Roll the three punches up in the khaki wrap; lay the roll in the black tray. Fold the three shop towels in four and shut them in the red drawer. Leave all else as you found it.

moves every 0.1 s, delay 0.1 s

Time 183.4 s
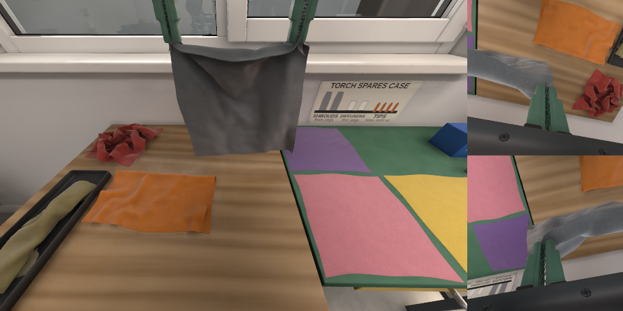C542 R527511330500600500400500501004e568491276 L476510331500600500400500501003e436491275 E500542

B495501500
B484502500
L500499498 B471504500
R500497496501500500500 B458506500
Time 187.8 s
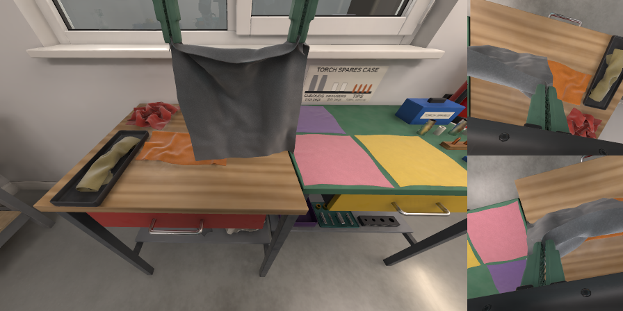C542 R527511331500600500400500501004e568491276 L476510331500600500400500501003e436491275 E500542

hold
hold
hold
hold
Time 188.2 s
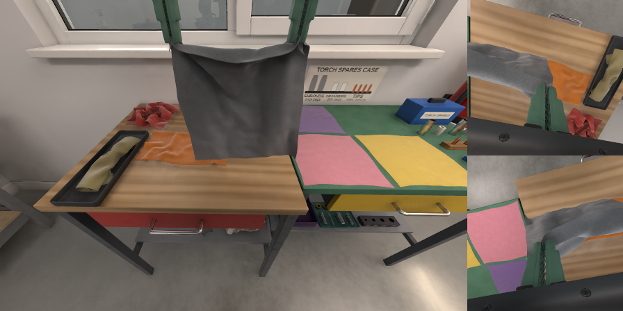C542 R527511331500600500400500501004e568491276 L476510331500600500400500501003e436491275 E500542

hold
hold
hold
hold
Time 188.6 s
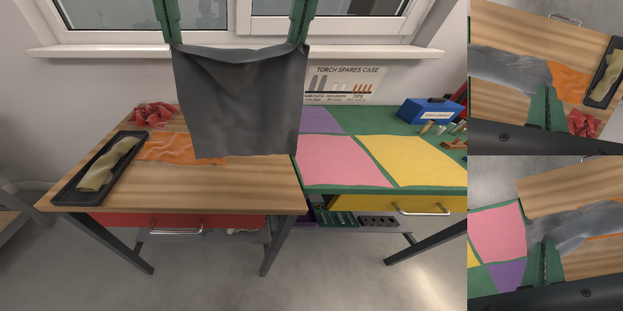C542 R527511331500600500400500501004e568491276 L476510331500600500400500501003e436491275 E500542

hold
hold
hold
hold
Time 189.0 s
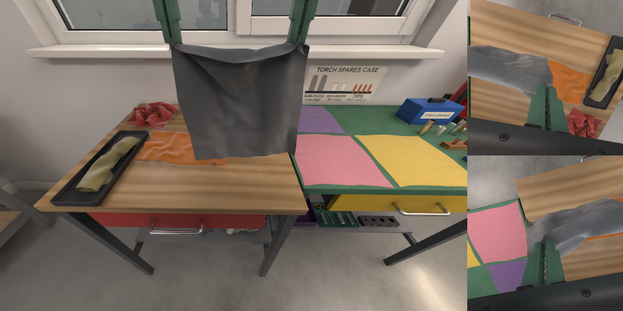C542 R527511331500600500400500501004e568491276 L476510331500600500400500501003e436491275 E500542

hold
hold
hold
hold
R499501493499500500500 L499501493499500500500
